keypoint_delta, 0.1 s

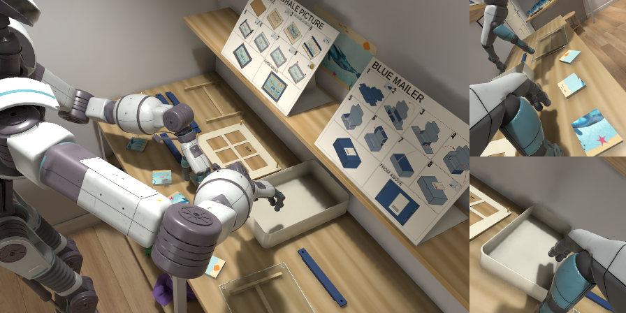R 135 1210 1039, -1 100 1, 86 0 50, 119, tips 21 -14 152, 30 130 154, 6 130 155. L -68 1268 1203, 1 100 -1, -69 1 72, 82, tips 21 -7 153, 33 -109 155, 9 -109 155. Base. Camera 1342, 4 68 73, 100 -5 0

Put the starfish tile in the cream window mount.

R499500500t500500500i500500500m500500500 L460504485496500503504500498t500501500i500500500m500500500 B500500500
